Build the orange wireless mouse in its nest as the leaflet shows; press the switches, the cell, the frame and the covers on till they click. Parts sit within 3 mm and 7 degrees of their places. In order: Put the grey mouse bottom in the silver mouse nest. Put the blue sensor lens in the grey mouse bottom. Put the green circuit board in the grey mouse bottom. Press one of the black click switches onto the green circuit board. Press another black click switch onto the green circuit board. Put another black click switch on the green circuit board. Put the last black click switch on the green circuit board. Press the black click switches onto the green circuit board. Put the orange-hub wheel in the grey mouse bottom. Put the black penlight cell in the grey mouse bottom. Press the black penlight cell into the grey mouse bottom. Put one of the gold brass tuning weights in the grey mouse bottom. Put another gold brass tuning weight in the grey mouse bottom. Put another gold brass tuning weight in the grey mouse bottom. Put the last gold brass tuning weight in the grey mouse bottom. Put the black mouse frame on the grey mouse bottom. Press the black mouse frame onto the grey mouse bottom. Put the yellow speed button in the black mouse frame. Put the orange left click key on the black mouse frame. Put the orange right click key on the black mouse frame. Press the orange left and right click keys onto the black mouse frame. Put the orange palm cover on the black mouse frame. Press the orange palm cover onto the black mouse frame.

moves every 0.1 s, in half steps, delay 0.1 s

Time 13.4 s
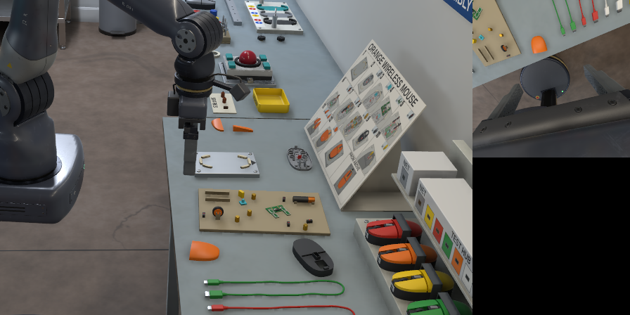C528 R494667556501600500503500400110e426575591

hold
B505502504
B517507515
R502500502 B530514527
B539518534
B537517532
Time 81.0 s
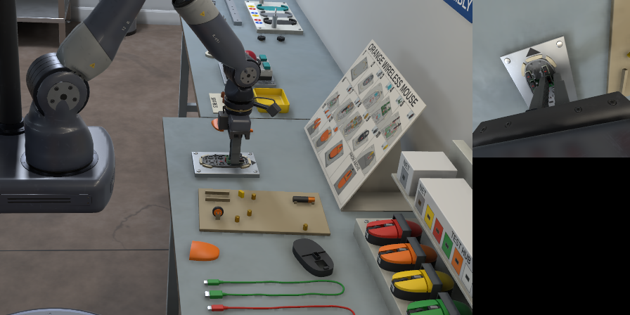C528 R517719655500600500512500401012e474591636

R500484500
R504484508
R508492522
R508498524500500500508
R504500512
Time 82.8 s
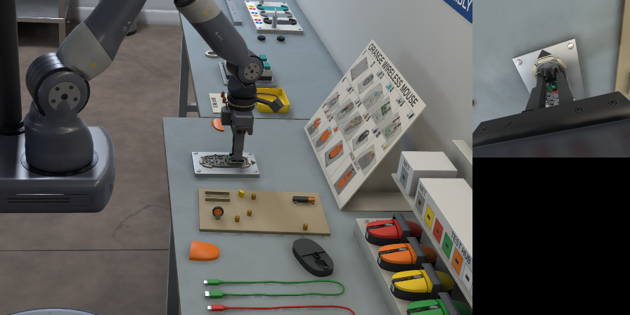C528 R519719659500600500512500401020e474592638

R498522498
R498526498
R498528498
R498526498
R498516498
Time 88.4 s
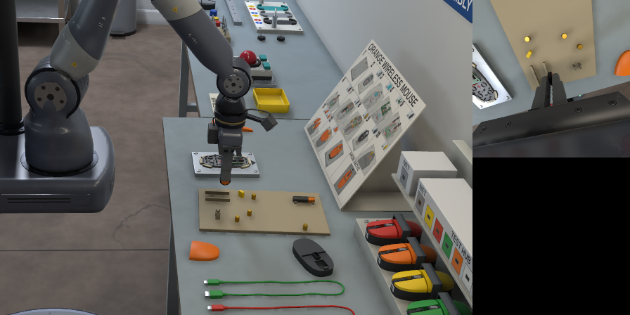C528 R513707617500600499508499400007e463581616

R520494608
R520498608502498500500
R518504606502496500500
R516510600
R516516586502498500500
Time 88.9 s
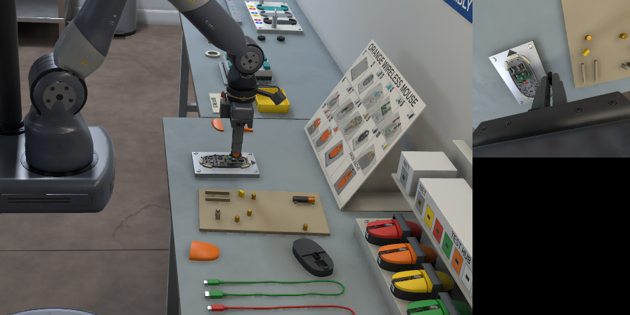C528 R518706643500600500510500401007e466584627

R512522570
R508526544500498500500
R504526522
R500520506
R498508498502500498500
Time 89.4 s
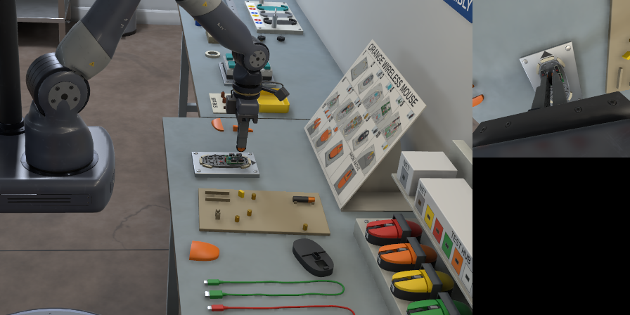C528 R521712660499600500512500401007e472590637

hold
R500498498
hold
R498502498
R498504498
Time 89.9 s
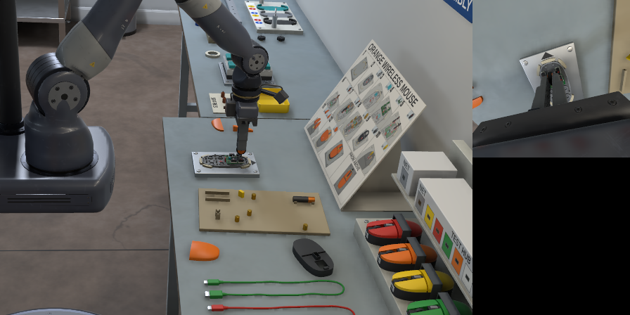C528 R521713660500600500512500401007e472590637

R498506498
R500508498
R500508498
R500506498
hold
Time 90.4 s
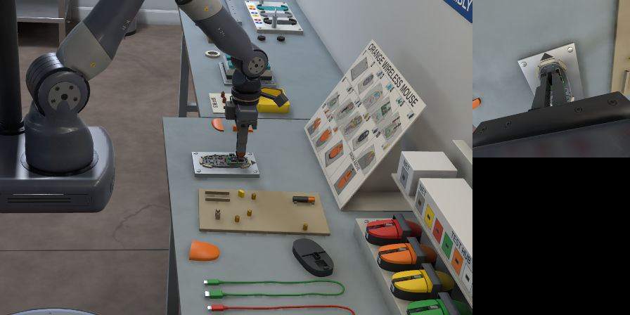C528 R521715660500600500512500401007e473591637

R498500498
hold
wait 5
R498506498
R498512498
hold
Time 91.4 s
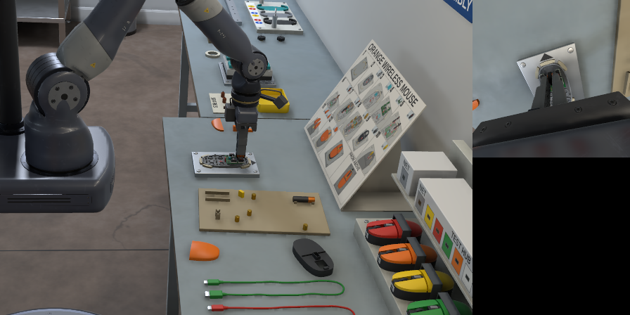C528 R521717659500600500512500401007e474592637

R498502498500498500510
R500502498500498500506
hold
hold
hold
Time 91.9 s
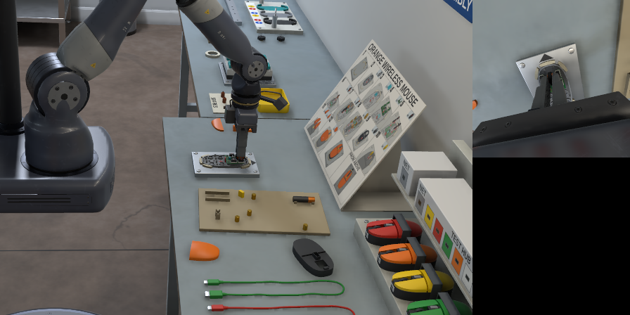C528 R521717659500600500513500401007e474592638

R498500498
R498496498
R500488498
R500480498500500500511
R506468490500502500500
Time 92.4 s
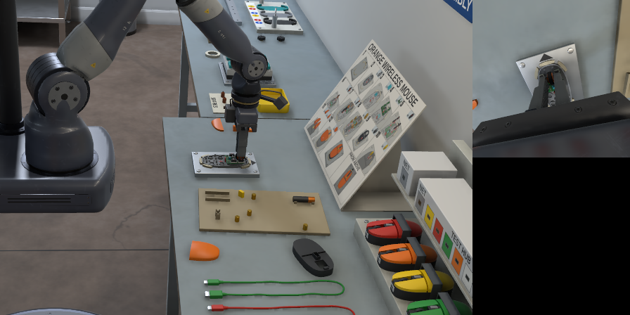C528 R521715659500600500513500401019e473591637

R518462480
R536464460500502500500
R552472442500502500500
R566478428500504500500
R572486420
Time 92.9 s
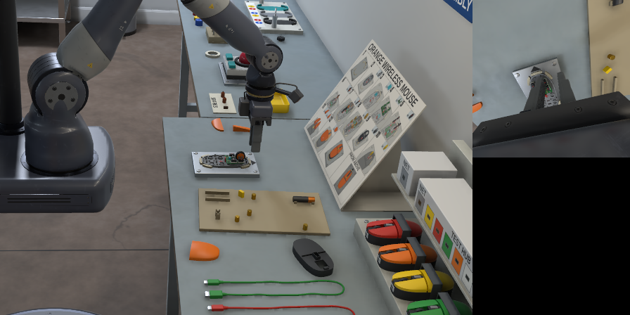C528 R532707647500600500510500401024e475590629

R574492416500504500500
R574496416500504500500
R570502422498504500500
R566508426
R554516438500502498500
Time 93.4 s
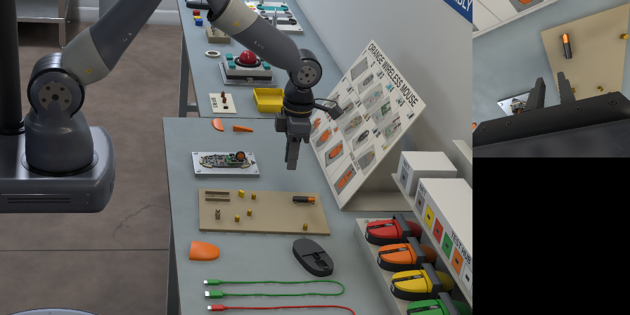C528 R550706628499600500507500400024e483596621

R542522452500502498500
R526524472
R510522486500502500500
R502512496
hold
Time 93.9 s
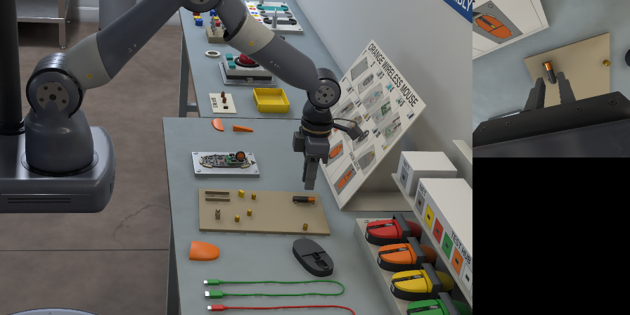C528 R559712619499600500506500400024e492604616

hold
hold
hold
R494512502
R490524504
R492530502
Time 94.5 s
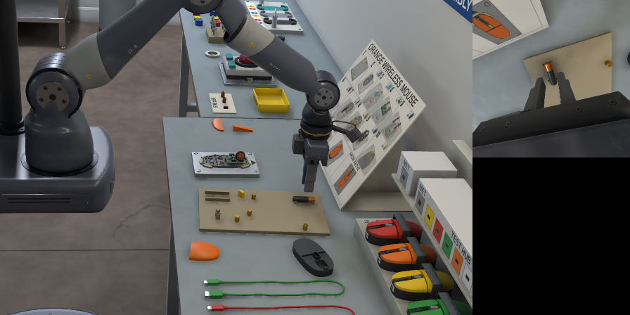C528 R558715619499600500506500400024e492605616

R496528500
R496524498
R496518500
R498512500
R500506500
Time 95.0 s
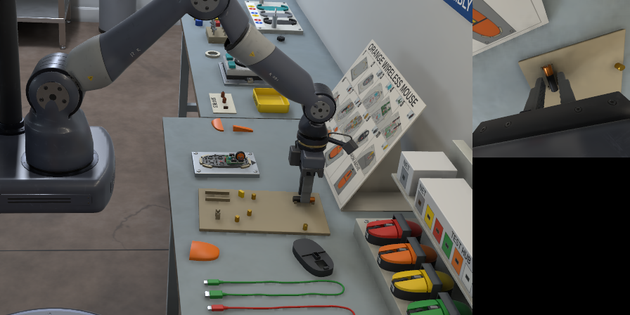C528 R557722619500600500506500400024e495608616

R498502498
hold
hold
hold
R500498500500500500476
hold
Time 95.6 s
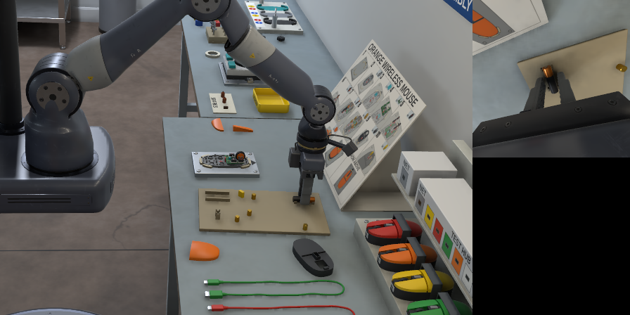C528 R557722619500600500506500400024e495608616

hold
hold
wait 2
R498494500
R498484500
R494472502
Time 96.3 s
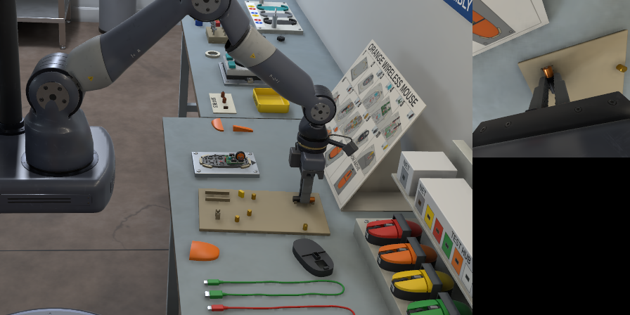C528 R558721619499600500506500400013e494608616

R486462506
R470458520500498500500
R450462536
R432470548500498500500
R420476558500496500500
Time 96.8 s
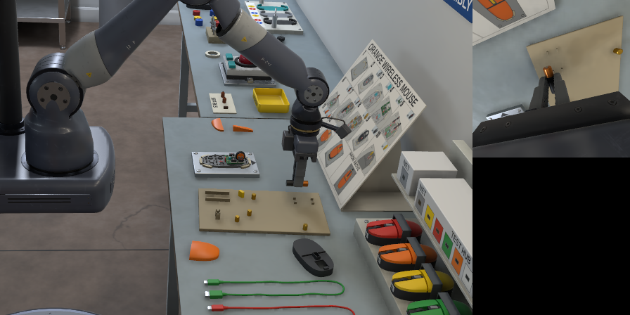C528 R551713624500600500507500400013e488600619

R412482562500496500500
R410486564
R410492564500498500500
R410496564502496500500
R412502562502496500500
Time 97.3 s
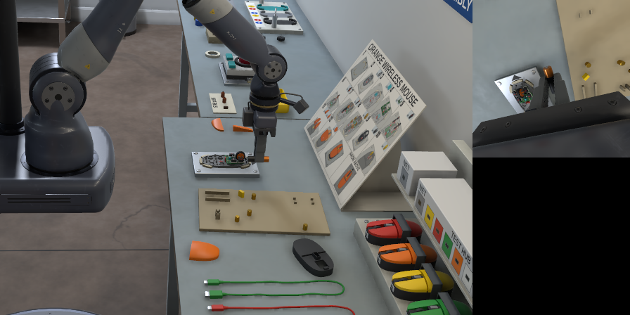C528 R526709643500600499510499400013e471587628

R418508558
R428514550500498502500
R442520540
R460524528502498500500
R480526512502498500500
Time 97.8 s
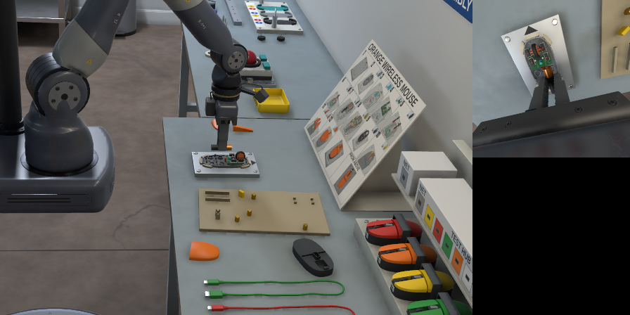C528 R507713656500600500512500401013e465585635

R492520502
R498510500
hold
hold
hold
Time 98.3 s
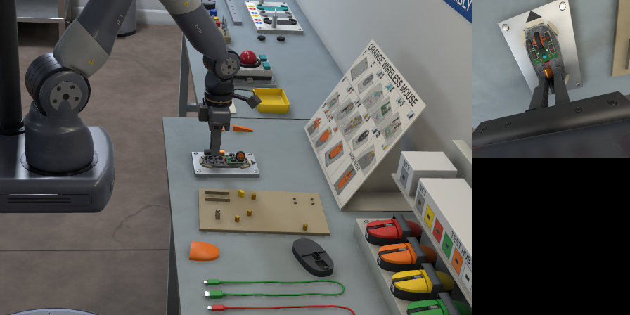C528 R505716657500600500513500401013e466587637

R500504498
R502510496
R500514496
R500514498
R498512500
R500508500
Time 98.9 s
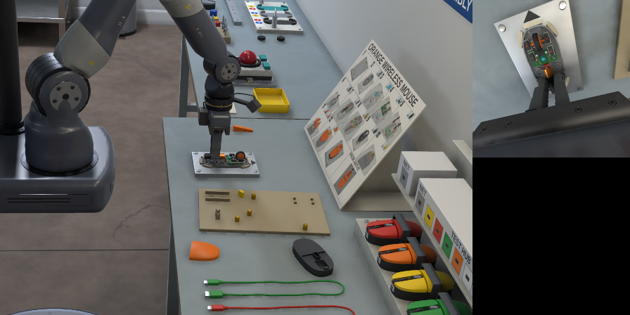C528 R505719657500600500513500401013e468588638

hold
hold
hold
R500496498
R500490498
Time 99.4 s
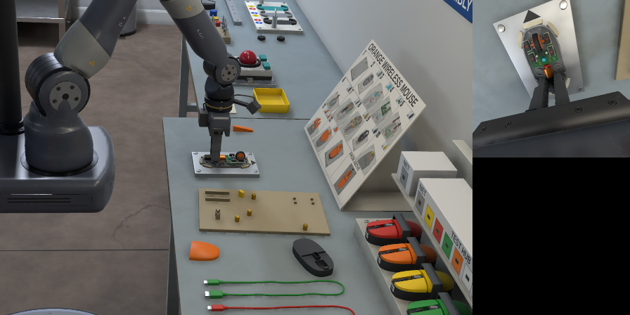C528 R505720657500600500513500401013e469588638

hold
hold
R498506498
R498510498
R500508500
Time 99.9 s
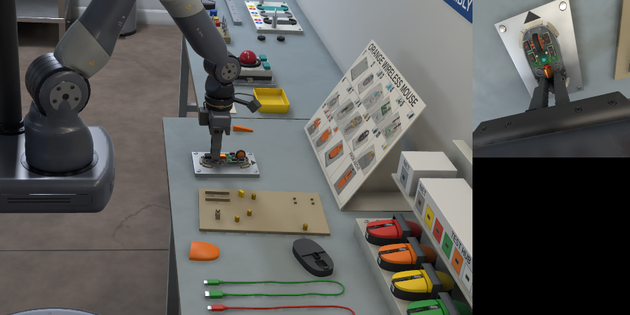C528 R505720657500600500513500401013e469588638

hold
hold
R500496498
R500490498
hold
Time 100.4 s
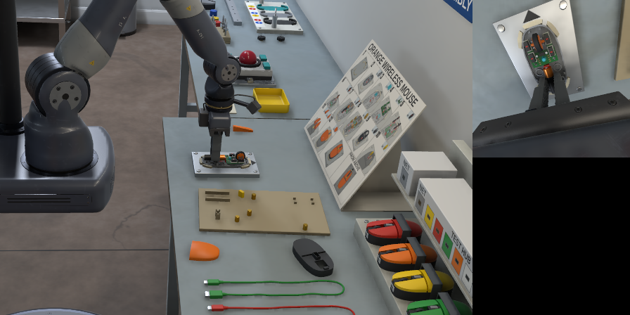C528 R505719657500600500513500401013e468588638

R500498500
R500506500
R498510498
R500508498
hold
